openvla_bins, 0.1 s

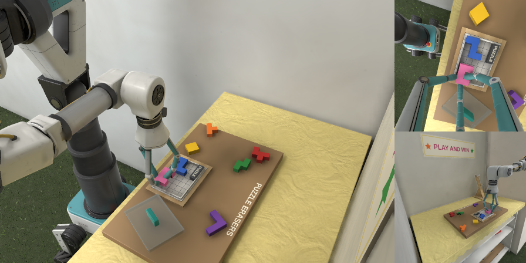R -105 127 975, 4 75 67, 71 45 -55, 19, tips 0 -15 200, 14 8 200, -14 8 200. Camera 800, -4 -75 -66

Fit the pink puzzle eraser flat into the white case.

128 128 128 128 128 128 6 128 128 128 128 128 128 128 128 128
